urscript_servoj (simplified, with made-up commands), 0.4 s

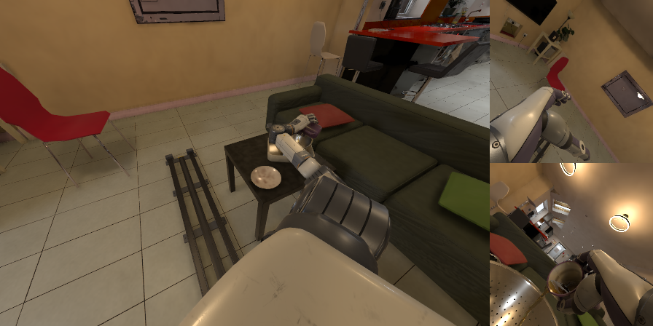R joints 3 51 17 67 -43 -84 80, 301 -866 681, -39 -70 -60, -12 -60 79, 70, tips 15 5 125, 21 89 126, 4 90 125, -13 85 122, -27 86 109. L joints 79 21 -27 117 43 -88 123, 541 34 1148, 39 -91 -11, -91 -40 10, 96, tips 15 12 123, 21 -106 124, 4 -106 125, -13 -107 122, -28 -104 102. Torso joints 433. Base. Camera 101 -65 1149, 44 -57 -70, -79 -61 0
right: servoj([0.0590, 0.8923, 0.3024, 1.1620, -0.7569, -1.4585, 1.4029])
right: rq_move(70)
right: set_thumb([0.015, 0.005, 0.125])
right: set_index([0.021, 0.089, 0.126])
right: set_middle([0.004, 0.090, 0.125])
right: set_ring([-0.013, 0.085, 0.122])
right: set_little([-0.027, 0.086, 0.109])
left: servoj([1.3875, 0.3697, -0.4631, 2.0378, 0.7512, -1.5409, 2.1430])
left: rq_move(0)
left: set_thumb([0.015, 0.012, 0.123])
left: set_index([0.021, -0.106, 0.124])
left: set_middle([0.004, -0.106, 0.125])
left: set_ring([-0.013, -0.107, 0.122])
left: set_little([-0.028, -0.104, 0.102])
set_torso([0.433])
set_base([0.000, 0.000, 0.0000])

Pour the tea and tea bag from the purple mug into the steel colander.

right: servoj([0.0605, 0.9149, 0.1960, 1.1128, -0.8198, -1.4235, 1.3325])
right: rq_move(109)
right: set_thumb([0.015, 0.041, 0.120])
right: set_index([0.020, 0.069, 0.124])
right: set_middle([0.004, 0.078, 0.124])
right: set_ring([-0.012, 0.081, 0.122])
left: servoj([1.3869, 0.3704, -0.4623, 2.0385, 0.7518, -1.5407, 2.1429])
set_base([0.000, 0.000, -0.0002])
